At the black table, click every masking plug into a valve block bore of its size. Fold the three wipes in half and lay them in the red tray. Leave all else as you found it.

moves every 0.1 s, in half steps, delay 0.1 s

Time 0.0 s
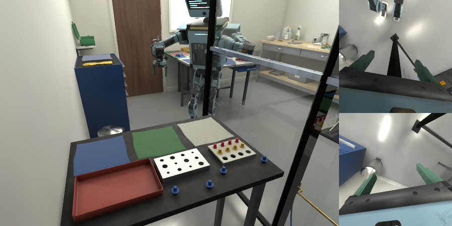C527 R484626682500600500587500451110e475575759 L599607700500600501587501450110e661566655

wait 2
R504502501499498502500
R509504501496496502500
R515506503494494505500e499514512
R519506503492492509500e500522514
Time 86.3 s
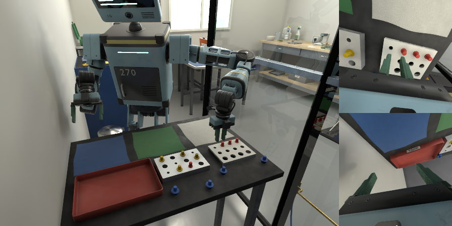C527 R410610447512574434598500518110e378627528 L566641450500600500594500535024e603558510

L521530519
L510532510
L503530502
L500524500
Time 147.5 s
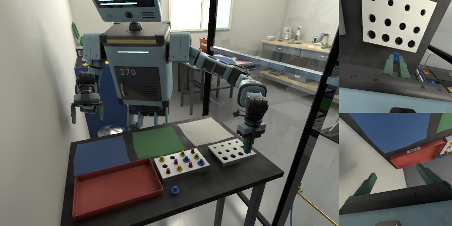C527 R410611447512574434598500518110e378627529 L588639427500600500594500534013e596577503

L410500502
L407500502
L404500503500500500500
L404502503
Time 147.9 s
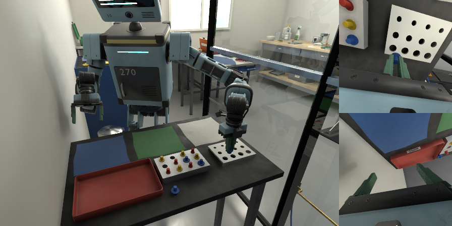C527 R410611447512574434598500518110e378627529 L568639427500600500594500534013e593582501

L406500504
L406500504
L407502502
L410502502
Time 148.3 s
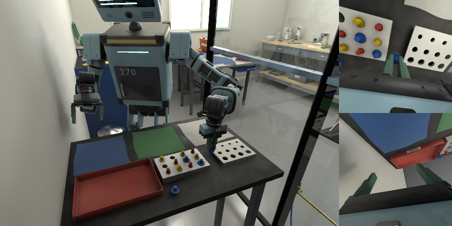C527 R410611447512574434598500518110e378627529 L547639428500600500594500534013e586590495

L411500503
L413500504
L417500502e461510464
L421500502e465504462
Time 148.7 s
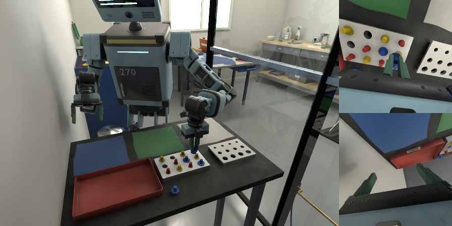C527 R410611447512574434598500518110e378627529 L528639428500600500594500534013e576597489

L427500501e465504466
L430504503e465500466
L438504502e466500472
L447512503e465510481
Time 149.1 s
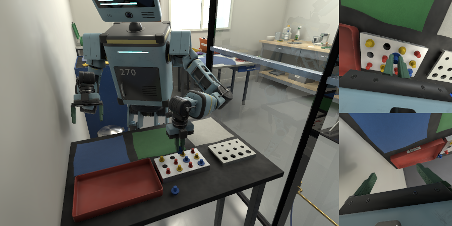C527 R410611447512574434598500518110e378627529 L512639429500600500594500534013e569597481

L463522501e472514491
L480530501500500500500
L494524501
hold
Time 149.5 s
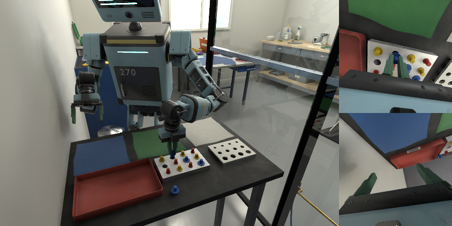C527 R410611447512574434598500518110e378627529 L505644429500600500594500534013e563599479

hold
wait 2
L501500498
L501504498500498500500
L501506498
